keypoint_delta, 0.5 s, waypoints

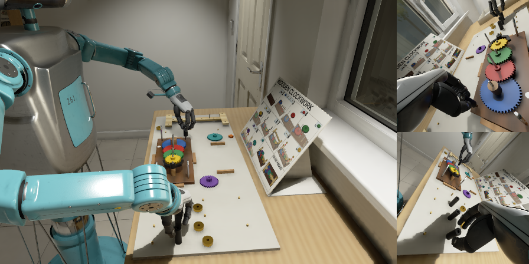R -57 497 478, 0 100 0, 44 0 90, 30, tips 15 24 124, 24 69 125, 6 70 125. L -60 484 999, 5 100 -4, -81 6 59, 8, tips 14 -35 124, 24 -56 125, 7 -59 124. Base. Camera 564, 0 45 89, 100 1 0

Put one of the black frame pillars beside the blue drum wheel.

R500512500498500496502500504t500500500i500500500m500500500 L500514500506499494493500504t504483494i497512495m500507497 B500500500
